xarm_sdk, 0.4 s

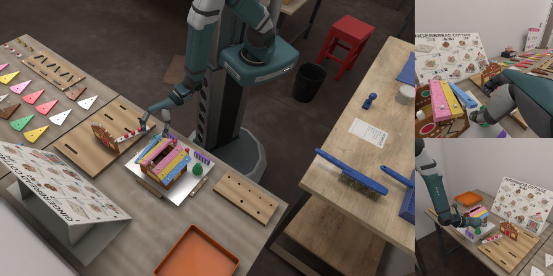R 135 -501 104, 53 -45 -72, -59 -80 7, 52, tips 15 13 124, 21 80 125, 4 80 125. Base. Camera 766 -730 941, -49 37 -79, 53 85 7
arm.set_servo_cartesian([135.5, -501.2, 104.3, 174.3, -43.9, -32.4])
arm.set_gripper_position(459)
arm.move_thumb(15.3, 13.4, 124.5)
arm.move_index(20.9, 80.0, 125.2)
arm.move_middle(3.9, 80.5, 125.4)
base.move(0.0, 0.0, 0.0)

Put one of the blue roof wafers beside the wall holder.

arm.set_servo_cartesian([128.2, -510.2, 125.4, 186.6, -37.8, -42.8])
arm.set_gripper_position(302)
arm.move_thumb(15.4, 21.8, 124.5)
arm.move_index(20.9, 70.0, 125.3)
arm.move_middle(3.9, 70.2, 125.5)
base.move(-0.1, 0.0, 0.0)
